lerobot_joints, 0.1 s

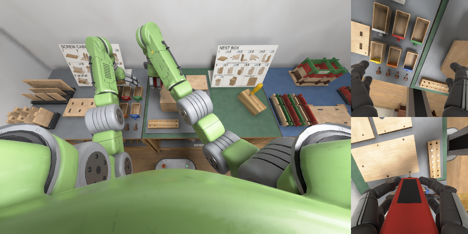R joints -33 29 61 23 120 148 -18, 539 96 272, 0 0 -100, -99 16 0, 34, tips 19 -24 146, 18 26 145, -18 26 146, -18 -24 145. L joints 14 4 85 19 128 137 -140, 550 313 223, 1 0 -100, 26 -96 0, 126, tips 19 89 137, 18 -89 137, -18 -89 137, -18 89 137. Torso joints 807. Base. Head 0 65. Camera 91 1 791, 42 0 -91, 0 -100 0
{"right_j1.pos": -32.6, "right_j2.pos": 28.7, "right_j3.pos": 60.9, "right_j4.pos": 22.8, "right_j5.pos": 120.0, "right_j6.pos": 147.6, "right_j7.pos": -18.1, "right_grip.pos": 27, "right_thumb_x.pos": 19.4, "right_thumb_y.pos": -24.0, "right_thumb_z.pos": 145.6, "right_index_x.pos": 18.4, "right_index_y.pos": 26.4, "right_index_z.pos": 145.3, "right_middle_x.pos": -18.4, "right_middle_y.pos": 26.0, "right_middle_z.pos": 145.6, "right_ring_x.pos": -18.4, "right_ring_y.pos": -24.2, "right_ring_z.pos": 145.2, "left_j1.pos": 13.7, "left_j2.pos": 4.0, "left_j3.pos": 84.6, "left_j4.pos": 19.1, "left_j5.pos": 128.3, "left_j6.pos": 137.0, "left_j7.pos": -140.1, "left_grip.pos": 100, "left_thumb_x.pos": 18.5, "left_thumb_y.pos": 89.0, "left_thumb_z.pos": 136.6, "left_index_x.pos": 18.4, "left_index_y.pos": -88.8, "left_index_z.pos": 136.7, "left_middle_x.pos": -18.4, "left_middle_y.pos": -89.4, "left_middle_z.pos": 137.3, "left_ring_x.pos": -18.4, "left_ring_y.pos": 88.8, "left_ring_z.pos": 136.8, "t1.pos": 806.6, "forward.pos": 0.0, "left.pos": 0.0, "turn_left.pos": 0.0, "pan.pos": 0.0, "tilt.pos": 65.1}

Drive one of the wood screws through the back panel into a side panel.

{"right_j1.pos": -32.5, "right_j2.pos": 27.8, "right_j3.pos": 59.3, "right_j4.pos": 24.5, "right_j5.pos": 121.0, "right_j6.pos": 146.1, "right_j7.pos": -16.7, "right_grip.pos": 16, "right_thumb_x.pos": 18.8, "right_thumb_y.pos": 15.7, "right_thumb_z.pos": 122.9, "right_index_x.pos": 18.4, "right_index_y.pos": -26.8, "right_index_z.pos": 111.4, "right_middle_x.pos": -18.4, "right_middle_y.pos": -27.3, "right_middle_z.pos": 110.9, "right_ring_x.pos": -18.4, "right_ring_y.pos": 26.6, "right_ring_z.pos": 112.2, "left_j1.pos": 13.7, "left_j2.pos": 4.6, "left_j3.pos": 84.1, "left_j4.pos": 18.8, "left_j5.pos": 128.3, "left_j6.pos": 136.9, "left_j7.pos": -140.0, "left_grip.pos": 100, "left_thumb_x.pos": 18.5, "left_thumb_y.pos": 88.9, "left_thumb_z.pos": 136.7, "left_index_x.pos": 18.4, "left_index_y.pos": -88.8, "left_index_z.pos": 136.6, "left_middle_x.pos": -18.4, "left_middle_y.pos": -89.3, "left_middle_z.pos": 137.4, "left_ring_x.pos": -18.4, "left_ring_y.pos": 89.2, "left_ring_z.pos": 136.1, "t1.pos": 805.9, "forward.pos": -0.1, "left.pos": -0.2, "turn_left.pos": 0.0, "pan.pos": 0.0, "tilt.pos": 65.0}
